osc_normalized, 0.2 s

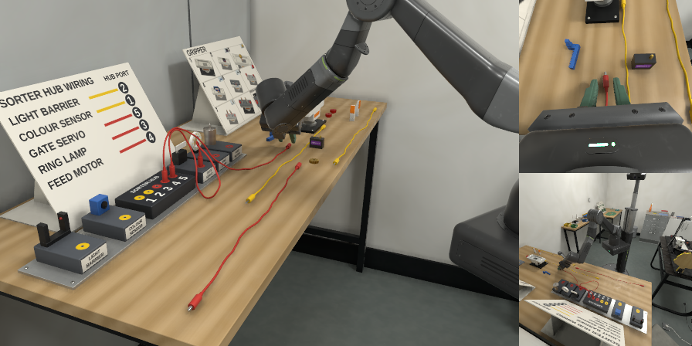R 757 104 38, 45 -54 -71, -77 -64 0, 28. Base. Camera -293 855 465, 78 -49 -39, -53 -85 0

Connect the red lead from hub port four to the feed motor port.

[0.045, -0.047, -0.086, 0.000, 0.000, 0.000, 0.50, 0.000, 0.000, 0.000]
